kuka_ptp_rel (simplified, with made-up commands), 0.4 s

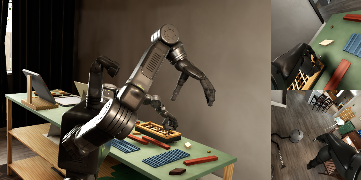R joints 136 44 -69 79 -90 115 -144, 421 -272 1362, 0 0 -100, 100 0 0, 96, tips 15 -12 123, 21 106 124, 4 106 125, -13 107 122, -28 104 102. L joints 68 108 -73 97 85 -44 19, 354 646 949, 3 1 -100, -91 -41 -3, 6, tips 18 -31 107, 18 -61 108, 7 -45 62, -10 -42 56, -22 -41 51. Torso joints 264. Base. Camera 370 -1277 1572, -13 97 -19, 99 15 7

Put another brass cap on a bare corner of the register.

R: PTP_REL {A1 0.01, A2 0.08, A3 0.02, A4 0.03, A5 0.02, A6 0.01, A7 -0.03}
L: PTP_REL {A1 -0.52, A2 1.35, A3 -5.01, A4 -0.81, A5 4.00, A6 5.93, A7 -5.99}
L: GRIP(0.0)
